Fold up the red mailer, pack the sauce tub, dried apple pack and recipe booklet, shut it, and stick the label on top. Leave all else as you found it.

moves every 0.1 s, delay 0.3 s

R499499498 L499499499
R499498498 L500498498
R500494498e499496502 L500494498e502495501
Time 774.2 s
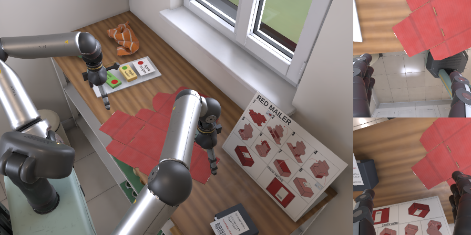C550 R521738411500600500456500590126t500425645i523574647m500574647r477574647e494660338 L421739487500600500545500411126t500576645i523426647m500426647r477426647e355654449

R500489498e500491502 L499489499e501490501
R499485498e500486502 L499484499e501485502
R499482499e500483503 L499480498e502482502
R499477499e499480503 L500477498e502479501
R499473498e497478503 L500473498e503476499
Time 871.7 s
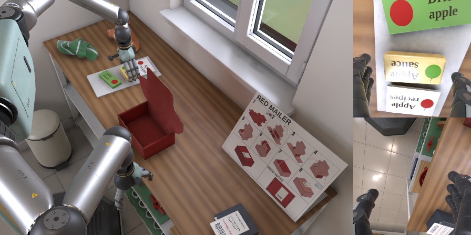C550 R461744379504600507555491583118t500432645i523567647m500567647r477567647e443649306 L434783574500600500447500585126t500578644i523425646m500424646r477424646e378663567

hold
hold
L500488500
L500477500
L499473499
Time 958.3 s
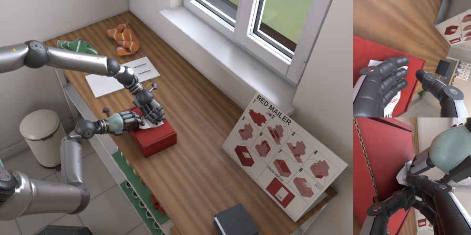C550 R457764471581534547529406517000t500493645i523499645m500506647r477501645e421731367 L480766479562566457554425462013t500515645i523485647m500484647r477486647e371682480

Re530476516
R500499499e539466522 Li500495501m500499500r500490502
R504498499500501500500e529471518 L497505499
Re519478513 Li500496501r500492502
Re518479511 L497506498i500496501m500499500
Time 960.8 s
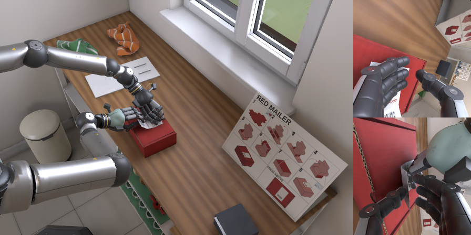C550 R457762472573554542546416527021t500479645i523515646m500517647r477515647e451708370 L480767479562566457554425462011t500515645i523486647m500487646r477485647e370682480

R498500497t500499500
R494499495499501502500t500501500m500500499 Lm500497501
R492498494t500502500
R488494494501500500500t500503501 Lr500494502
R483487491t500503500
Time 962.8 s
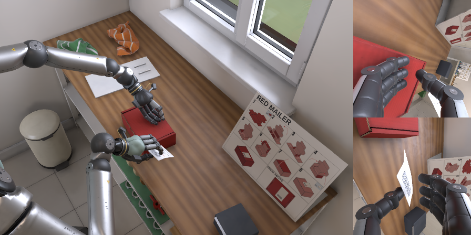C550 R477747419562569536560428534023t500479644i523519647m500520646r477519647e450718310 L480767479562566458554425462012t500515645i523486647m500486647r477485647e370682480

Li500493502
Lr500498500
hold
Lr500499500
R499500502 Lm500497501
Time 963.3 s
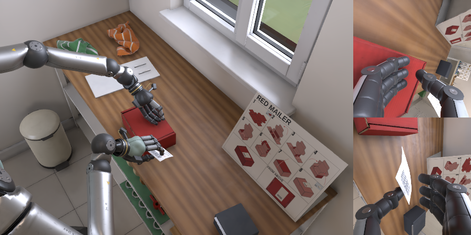C550 R477747419563569536560428534024t500478645i523519647m500520646r477519647e451718311 L480767479562566457554425462011t500515645i523487646m500486647r477485647e370682480

Li500492502
R499500501
hold
hold
hold
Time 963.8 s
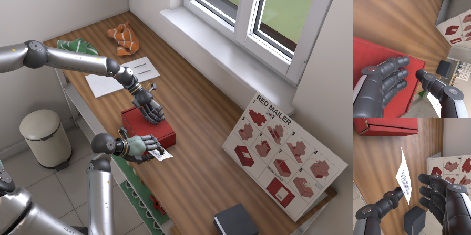C550 R477747419563569536560428534024t500478645i523519647m500520646r477519647e451718311 L480767479562566458554425462011t500515645i523487646m500486647r477486646e370682480

Li500491502
L497502500t500503500i500489502m500495501r500497501
R499498501 L493489505499501500500t500506500i500485502m500490501r500492501
R498495501 L487477514500502501500t500509500i500480501m500486500r500488500
R496493501 L480475525501504501500t500511500i500485499m500489499r500490499
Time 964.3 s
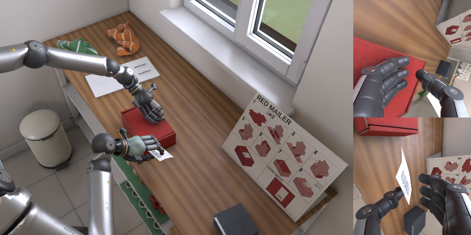C550 R477747419563569536560428534024t500478645i523519647m500520646r477519647e451718311 L480767479562566457554425462012t500516645i523486647m500486647r477485647e370682480

R496494501 L474483529502506502500t500512500i500494498m500491499r500491499
R497495501 L473487532502507503500t500512500i500496499m500492500r500491500
R498495501 L474488533502508504500t500512500i500495500m500491500r500489500
R498495501 L474489533503508504500t500512500i500492500m500490500r500489500
R497494504t500501499 L477490528503507504500t500511500i500492500m500491500r500490500
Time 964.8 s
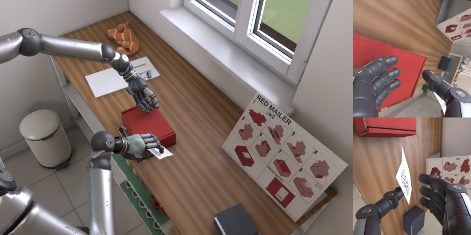C550 R477744420563569536560428534024t500478645i523519647m500520646r477519647e452717312 L469757492556569454553428456042t500530645i523467647m500470647r477471646e365673487

R493492516500501499500e507498520 L486493516
R490492527501503499500e515492534 L494498504
R489497536501504498500e518489545
R487503541502505498500t500499500 Lm500499500
R487505542502505498500
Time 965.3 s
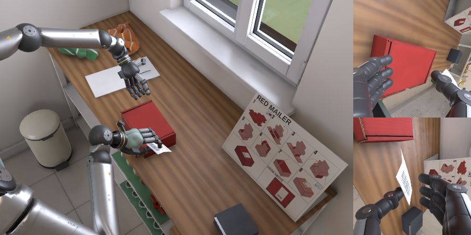C550 R475741427564568535560427532023t500479644i523519647m500520646r477519647e456714320 L460753504548574452553432448066t500543645i523459647m500459647r477458647e366670487

R487505541502504498500
R486504541502504498500t500499501 L498498498
R486504540502505498500
R487505540502505498500
R487505541502504498500
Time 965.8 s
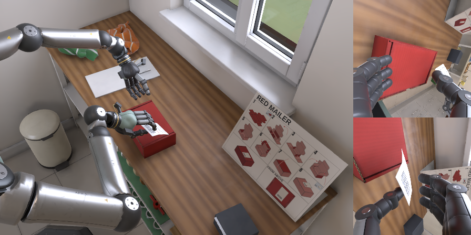C550 R469744450570564531559423525024t500478644i523519647m500520646r477519647e460709348 L461754504547574452553432448068t500544645i523458647m500458647r477458647e366670487

R488505540501504498500t500501500
R489504537502504498500
R493502520
R497499504
hold
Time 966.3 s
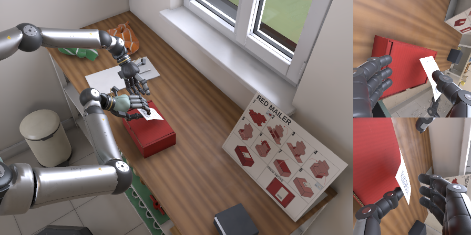C550 R462747473575560526558420517025t500478645i523519647m500520646r477519647e450707373 L461754504548574452553432448068t500544645i523458647m500458647r477458647e366670487

hold
R500499498500500500500
R500499499
L497499498
L497499497
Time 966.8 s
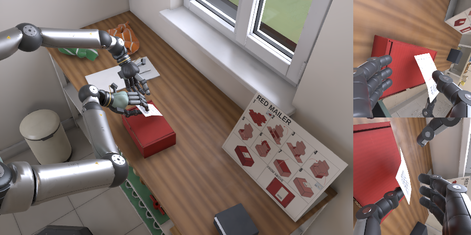C550 R462747474576560526558420517024t500478645i523519647m500520646r477519647e450707375 L461754504548574452553432448068t500544645i523458647m500458647r477458647e366670487

hold
hold
hold
hold
hold
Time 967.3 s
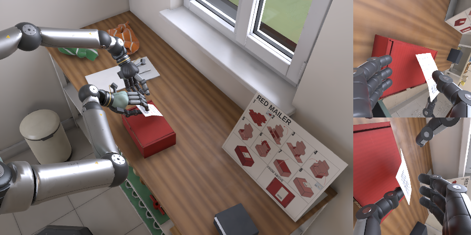C550 R462747474576560526558420517024t500478645i523519647m500520646r477519647e450707375 L460754504548574452553432448068t500544645i523458647m500458647r477458647e365670488

Rt500500499
R500500499
R500505498500503500500
R500510497500505500500
R499513497500506500500
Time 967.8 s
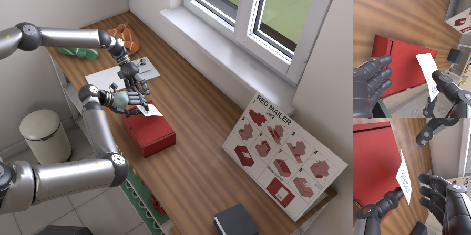C550 R462747474576560526558420517024t500478645i523519647m500520646r477519647e449707375 L460754504548574452553432448068t500544645i523458647m500458647r477458647e365670488

R500514497501506500500
R499512497501504500500t500500501
R498511496500502500500
R497511496500501500500
R496511496
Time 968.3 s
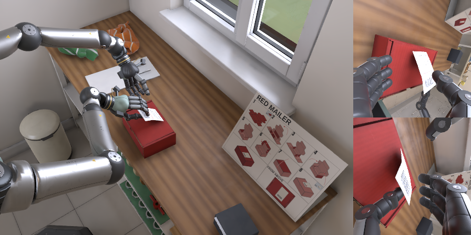C550 R462754473578560519559420510024t500478644i523519647m500520646r477519647e446708378 L460754504548574452553432448068t500544645i523458647m500458647r477458647e365670488

R496511497
R496511497
R497511497
R497510497 L500499496
R498506498 L508501484
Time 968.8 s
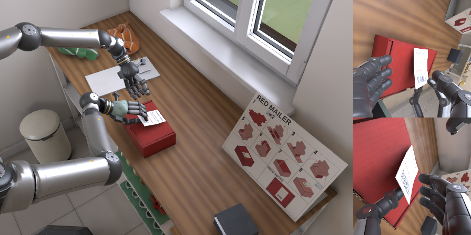C550 R460761472578560518559420510024t500478645i523519647m500520646r477519647e444710378 L460754504548574452553432448068t500544645i523458647m500458647r477458647e365670488

L517504471
L522506465501500500500
L523507464
L522507464501500500500
L520508467
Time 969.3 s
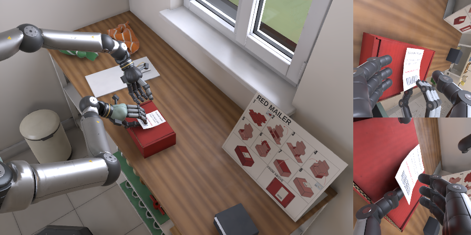C550 R459764471578560518559420510024t500478645i523519647m500520646r477519647e443711378 L467756495547574452553433448068t500544645i523458647m500458647r477458647e369670485

L515511475
L508514484
L502514492
Rt500500499 L500512496
L498511496
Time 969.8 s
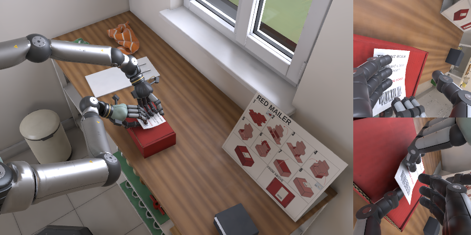C550 R460764471578560518559420510024t500478645i523519647m500520646r477519647e443711378 L477762480547574453552433447068t500544645i523458647m500458647r477458647e377676476

Rt500502499 L499509496i500494501m500495501r500495501
Li500492501m500494501r500493501
Rt500502499 Li500491501m500492501r500491501
Rt500502499 Li500490501r500490501
Li500489501m500491501r500489501
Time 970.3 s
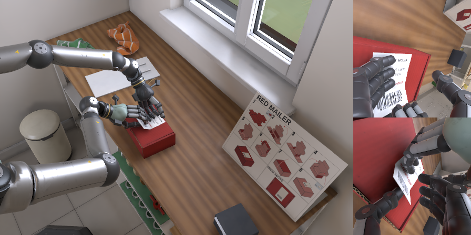C550 R459764471578560518559420510025t500477645i523519647m500520646r477519647e443711378 L477763480547575454553434447063t500544645i523463646m500463646r477463646e378677473

Rt500502499 L499507495i500488501m500490501r500488501
Li500487501m500489501
L498507496i500487501r500488502
Li500487501m500490501r500488501
Lm500490500r500488501
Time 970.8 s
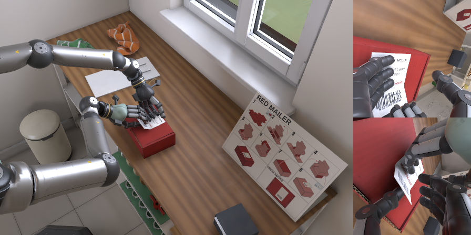C550 R459764471578560518559420510024t500478645i523519647m500520646r477519647e443711378 L477763480547575454553434447066t500544645i523461646m500460646r477461646e378677474

L498508497i500487500
Lm500490500r500488501
Li500487500
Rt500501500 Lr500488500
hold
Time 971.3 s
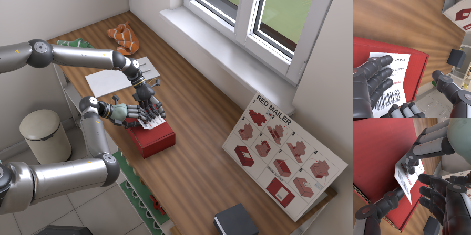C550 R459764471578560518559420510024t500478644i523519647m500520646r477519647e443711378 L478762480547575454553434447068t500544645i523459647m500458647r477459647e378677474

R499500499499500502500
R498500498497500505500t500500501 L497508497
R498501498496500506500 L497507498499500500500i500487500
R498500498497500505500
R498500499498500503500
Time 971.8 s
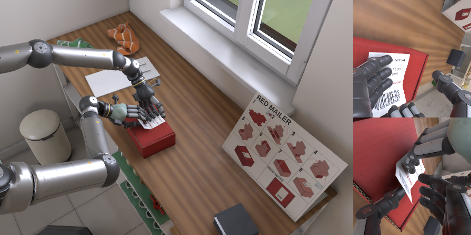C550 R459764471576563517562423512023t500479644i523519647m500520646r477519647e442712377 L478762479547575454553434447069t500544645i523458647m500457647r477458647e378677474

L496508498i500488500m500493500
hold
hold
R500499499
Lm500494500
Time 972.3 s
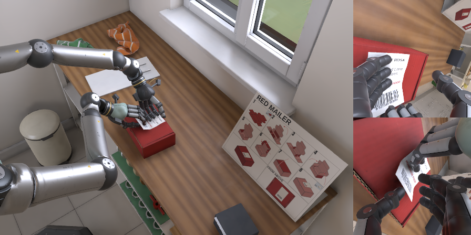C550 R458764470573567515566426514023t500479645i523519647m500520646r477519647e441714376 L478762479547575453553434447069t500544645i523457647m500457647r477457647e378677474

R498499498 Li500489500
R495499497 Lr500490500
R494499496 Lm500495500
R494499496
R493499496
R493499496
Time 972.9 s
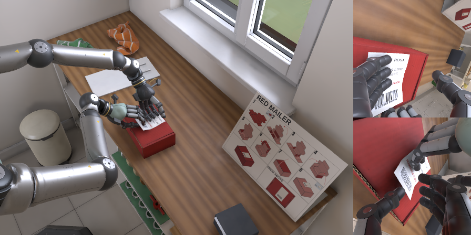C550 R456764469573567515566426514023t500479645i523519647m500520646r477519647e441714376 L478762479547575453553434447069t500544645i523457647m500457647r477457647e378677474

Lm500495500
hold
R500500500 Lm500496500
hold
Lr500491500
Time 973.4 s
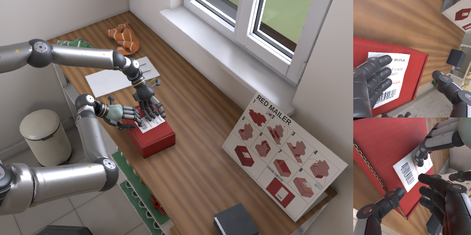C550 R454763468573567515566426514023t500479645i523519647m500520646r477519647e442714376 L478762479547575454553434447069t500544645i523458647m500457647r477457647e378677474

hold
hold
R501500499
Lm500497501
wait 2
R496488493
R493476484500499501500 Lm500497500
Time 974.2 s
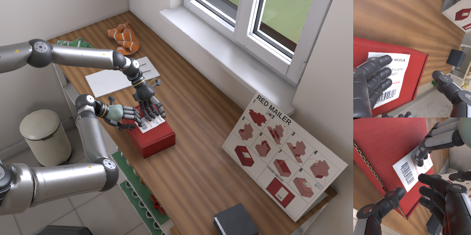C550 R454763467573567515566426514023t500479645i523519647m500520646r477519647e442714375 L478762479547575454553434447069t500544645i523458646m500457647r477457647e378676474

R500476473500497501500
R509481465500495500500
R517486459500494500500
R520490457500493501500
R521492456499492501500
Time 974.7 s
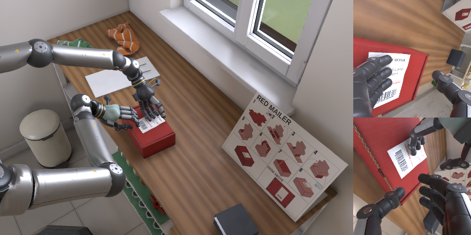C550 R454754457571568518565426517023t500479645i523519647m500520646r477519647e451711366 L478762479547575454553434447068t500544645i523458646m500458647r477458647e378677474

R522492455499491501500
R522491456500492500500
R521492457500492500500
R520492459500492501500 Li500488501
R518493461500492501500 Lr500491500
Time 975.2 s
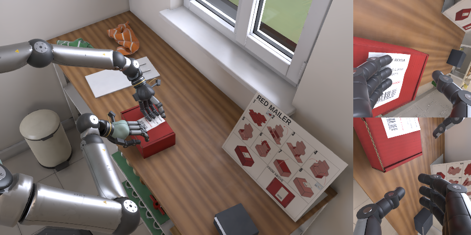C550 R465749433567569529563427527023t500479645i523519647m500520646r477519647e462709334 L478762479547575454553434447068t500544645i523458646m500458647r477458647e378677474

R512495474500495500500
R505499490
R502500500
Lr500493499
Lt500499500i500493501m500499500r500495500
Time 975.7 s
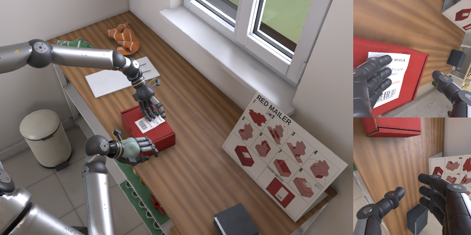C550 R473746416562570537561428534023t500479645i523519647m500520646r477519647e454714309 L478762479547575454553434446069t500544645i523458647m500457647r477457647e378677474

L497506498t500496500i500502500m500504500r500503500
L497503498t500492500i500507500m500507500r500507500
L497499498498499499500t500489500i500509500m500510500r500510500
L497494498499496499500t500488500i500511500m500511500r500511500
L498493502499490498500t500488500i500511500m500512500r500512500
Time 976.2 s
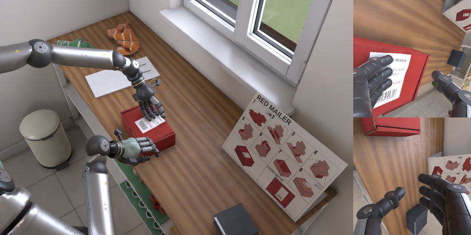C550 R473746417562569536561428534023t500479645i523519647m500520646r477519647e454713309 L477763480547575454553434447062t500541645i523462647m500461647r477460646e378677474

L499495504499485497500t500488500i500512500m500512500r500512500
L499498506499482498500t500488500i500512500m500512500r500512500
L500500506499481498500t500488500i500511500m500511500r500512500
L501501505500481498500t500494500i500505500m500505500r500505500
L501501505500482497500t500495500i500504500m500504500r500505500
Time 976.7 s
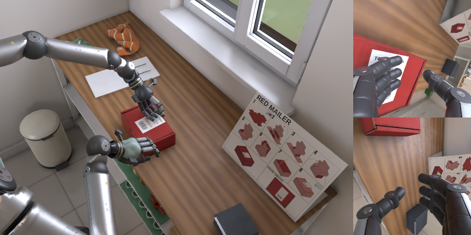C550 R473746417562569536561428534023t500479645i523519647m500520646r477519647e455713309 L478762481558573464561432460028t500524645i523478647m500478647r477477647e369674484

L501500504499482497500t500496498i500503499m500503499r500502499
L501501504499481498500t500499500i500501500m500501500r500501500
L501501505500482498500t500498500i500501500m500501500
L502501505500482498500t500495498i500503499m500503499r500502499
L502501505499481498500t500500501i500501500m500501500r500501500
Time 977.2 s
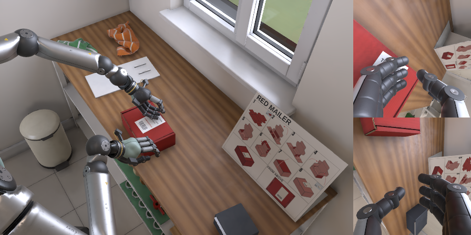C550 R473746417562570536561428534023t500479645i523519647m500520646r477519647e454713309 L479763485570570486568429485013t500516644i523486646m500485646r477485646e360678489

L501502504499482498500t500501500
L501501505500481497500t500502501
L502502504500482498500i500499500
L502503505500482498500
L502505504500482498500
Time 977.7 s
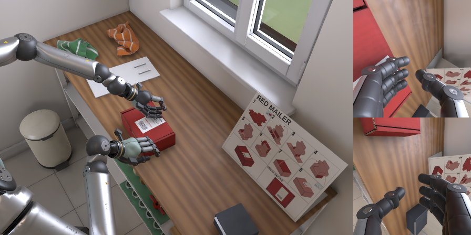C550 R473746417562570536561428534023t500479645i523519647m500520646r477519647e454713309 L481764488573567511566426509011t500515645i523486647m500486647r477485646e359683489

L501507503500487498500
L500510501
L499507500500499500500
Li500498501m500499500
R499500501 L499506500500500500500
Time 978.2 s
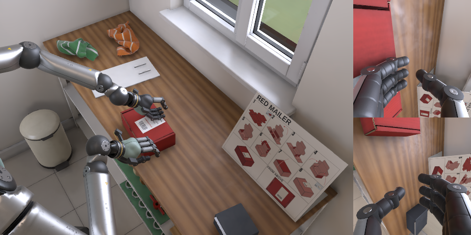C550 R473746416562569536561428534023t500479645i523519647m500520646r477519647e454713309 L482766490570565529559424526011t500516645i523487646m500487646r477486646e362688484

Li500496502m500497501r500498501
L499505500i500495502m500496501r500497502
hold
L498504500i500494502m500495502
L493503496m500494502r500496501
L487503492i500493502
L482503489i500493501
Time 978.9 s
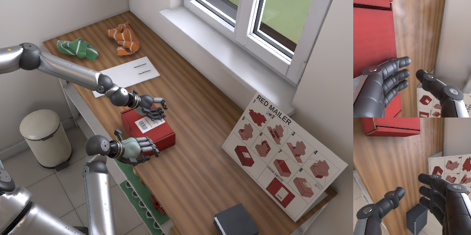C550 R473746417562569536561428534023t500479645i523519647m500520646r477519647e454713309 L482767490570565530560424527010t500516645i523488646m500488646r477487647e362688484

L480504487m500495501
L480504487m500495501
L481504487i500494501r500497500
L481504488
L481504487r500498500
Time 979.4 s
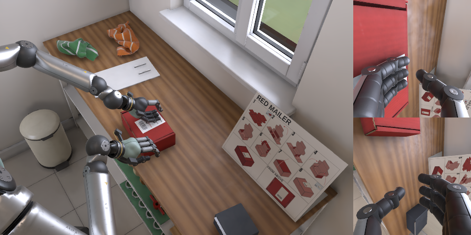C550 R473746417562569536561428534023t500479645i523519647m500520646r477519647e454713309 L475767485570565530559424526012t500516645i523486646m500486647r477486647e357688488

L481504488
L481504487
L483503487
L487503485i500494502
L495503485
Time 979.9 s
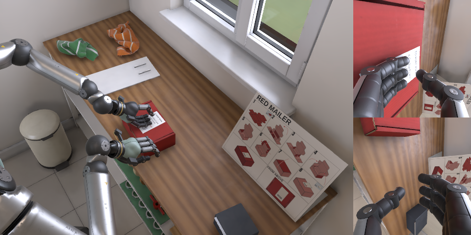C550 R473746417562569536561428534023t500479645i523519647m500520646r477519647e454713309 L466767479570565530559424526012t500516645i523486646m500485647r477485647e351689491

L503503485r500499500
L510504490m500497500
L514504499i500496501m500498500r500500501
L516504506
L517504510m500498501
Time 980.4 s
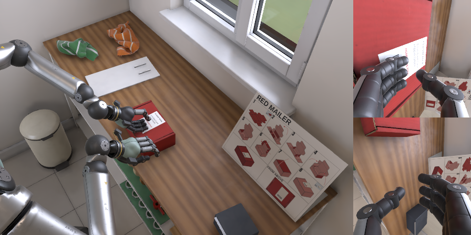C550 R473746417562569536561428534023t500479645i523519647m500520646r477519647e454713309 L465767473570565530559424526013t500516645i523485647m500485647r477485647e352690490

L516504511r500501500
L516504512i500496501m500499501
L516503512i500496501r500501499
L516503512i500496501
L516503512
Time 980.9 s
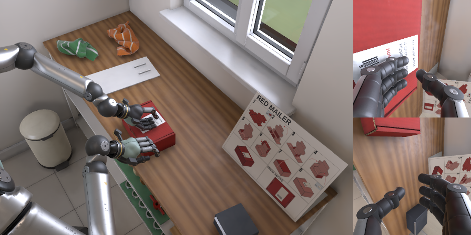C550 R473746417562569536561428534023t500479645i523519647m500520646r477519647e454713309 L475767478570565530560424527012t500516645i523486647m500485647r477485647e358690486

L515503512
L515503512
L515503512
L510503508
Lm500498500
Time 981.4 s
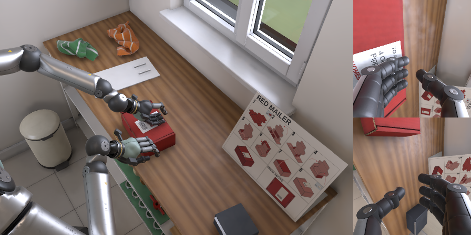C550 R473746417562569536561428534023t500479645i523519647m500520646r477519647e454713309 L483766484570565530560424527012t500516645i523486647m500486647r477486646e364689482

L500503501
hold
L499503501
L498492502
L495477503t500501500i500495501m500497501r500499500
L483473509t500505500i500495500m500496500r500495500
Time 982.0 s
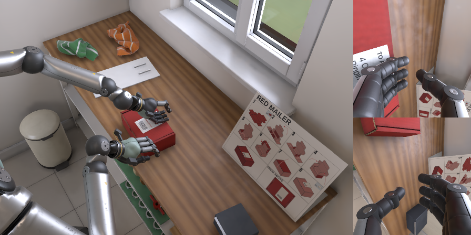C550 R473746417562569536561428534023t500479645i523519647m500520646r477519647e454713309 L486766486570565530560424527012t500516645i523486647m500486646r477486646e366689480

L466479515t500508500i500495499m500493500r500492500
L457486520t500510500i500493499m500491500r500489500
L456489521t500512500i500491499m500490500r500489500
L456491521m500492500r500492500
L457491521i500495500r500495500
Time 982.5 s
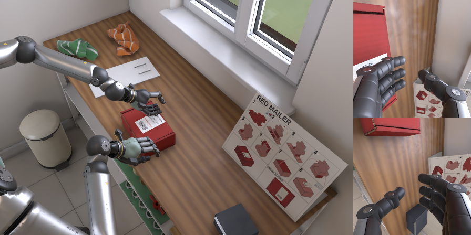C550 R473746417562569536561428534023t500479645i523519647m500520646r477519647e455713309 L474756492570565530559424526026t500522645i523478647m500478647r477479646e353683492

L458491521
L457492521
L457492521
L457491521e459488508
L457491520e459486506
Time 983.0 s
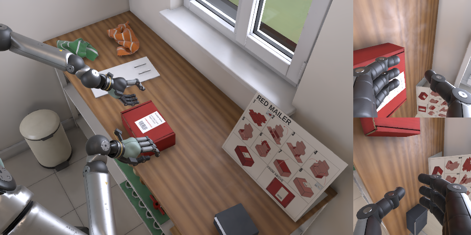C550 R473746417562570536561428534023t500479645i523519647m500520646r477519647e454713309 L451752504570565529559424526043t500531645i523471646m500471647r477471647e329678502

L458491520
L472494513
L489497505
hold
hold
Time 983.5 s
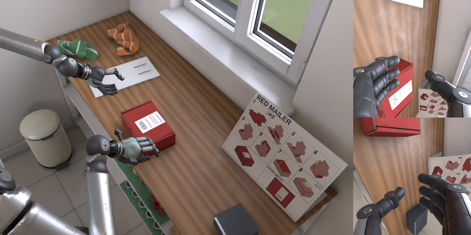C550 R473746417562569536561428534023t500479645i523519647m500520646r477519647e454713309 L429748514570565529559424526043t500531645i523471646m500470647r477471647e308672505

hold
hold
hold
hold
L500499499
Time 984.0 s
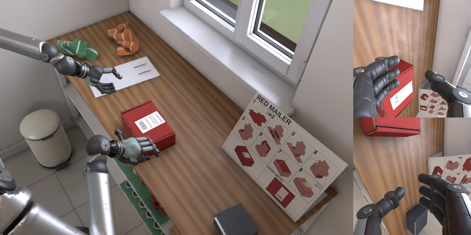C550 R473746417562570536561428534023t500479645i523519647m500520646r477519647e454713309 L429748514570565529560424526043t500531645i523471646m500470647r477471647e307672505

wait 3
R496496493t500498500i500503500m500502500r500503500e505493499 L491495498t500503500i500497500m500497500r500497500
R493492487t500494500i500506500m500506500r500506500e508488494 L483491497t500506500i500494500m500494500r500494500
R491490484t500491500i500509500m500509500r500509500e507488490 L480490496t500509500i500491500m500491500r500491500
R491490484t500489500i500511500m500511500r500511500e505489490 L480490495t500511500i500489500m500489500r500489500
R492490485t500488500i500512500m500511500r500512500e504490490 L481490496t500512500i500489500m500489500r500489500
